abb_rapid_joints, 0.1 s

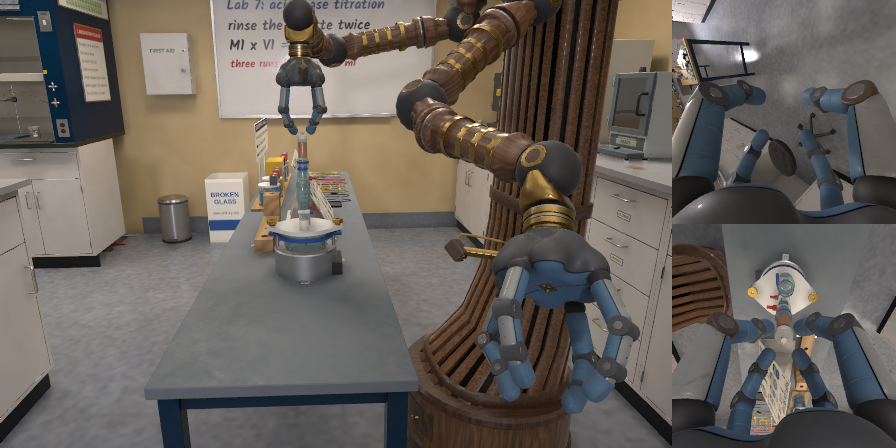R joints 9 78 -80 89 77 -99 122, 653 129 412, 1 1 -100, 72 -70 0, 41, tips 0 -31 179, 31 0 179, 0 30 179, -31 0 179. L joints 24 58 89 77 -21 -48 -2, 440 1034 218, 30 68 -67, 54 -70 -46, 70, tips 0 45 179, 45 0 179, 0 -45 179, -45 0 179. Torso joints 482. Base. Camera 707 1437 522, -11 -95 -28, -99 11 -1
T_ROB_R: MoveAbsJ [8.7,78.3,-79.6,88.9,77.3,-99.3,122.1], vmax, fine, tool0;
T_ROB_R: g_MoveTo 41.4;
T_ROB_R: Set_thumb [0.0,-30.8,178.7];
T_ROB_R: Set_index [30.8,-0.1,178.6];
T_ROB_R: Set_middle [-0.4,30.1,178.8];
T_ROB_R: Set_ring [-30.6,-0.1,178.9];
T_ROB_L: MoveAbsJ [24.4,57.6,89.5,77.0,-21.0,-48.4,-2.2], vmax, fine, tool0;
T_ROB_L: g_MoveTo 70.1;
T_ROB_L: Set_thumb [0.0,44.7,178.8];
T_ROB_L: Set_index [44.6,-0.1,178.7];
T_ROB_L: Set_middle [-0.1,-44.9,179.0];
T_ROB_L: Set_ring [-44.6,-0.2,179.0];
Set_torso [481.5];
Set_base [0.0,0.0,0.0];

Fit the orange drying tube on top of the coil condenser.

T_ROB_R: MoveAbsJ [11.3,80.4,-78.0,93.5,78.0,-100.0,123.8], vmax, fine, tool0;
T_ROB_R: g_MoveTo 66.9;
T_ROB_R: Set_thumb [0.0,-44.8,178.7];
T_ROB_R: Set_index [44.8,-0.1,178.6];
T_ROB_R: Set_middle [-0.4,45.1,178.8];
T_ROB_R: Set_ring [-44.6,-0.1,178.9];
T_ROB_L: MoveAbsJ [24.3,57.6,89.5,77.2,-20.9,-48.5,-2.2], vmax, fine, tool0;
T_ROB_L: Set_thumb [0.0,44.8,178.8];
T_ROB_L: Set_index [45.2,-0.1,178.7];
T_ROB_L: Set_middle [-0.1,-45.0,178.9];
T_ROB_L: Set_ring [-44.7,-0.2,178.9];
Set_base [-0.1,0.0,0.0];
